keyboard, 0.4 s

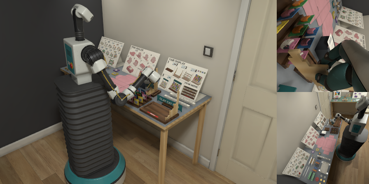R 111 864 1715, 38 80 46, -73 -4 68, 1, tips 15 37 124, 23 53 126, 7 53 125, -10 43 56, -22 42 51. Base. Camera 1798, 0 47 88, 100 0 0

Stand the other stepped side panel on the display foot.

> a24 f28 s76 i1 e2 x1
